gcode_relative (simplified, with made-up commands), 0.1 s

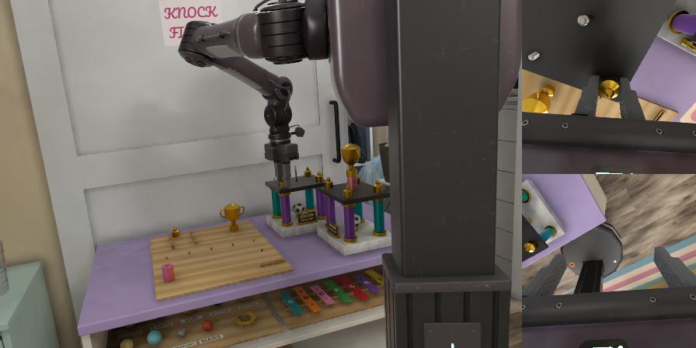R 407 -177 335, 0 0 -100, 0 -100 0, 110. L 487 288 168, 0 0 -100, -74 -67 0, 24. Base. Camera -740 181 459, 97 14 -21, 12 -99 -9

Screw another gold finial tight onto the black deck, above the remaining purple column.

T2 G91 G1 X0.0 Y0.0 Z0.0 A0.0 B0.0 C-11.6 S33.8
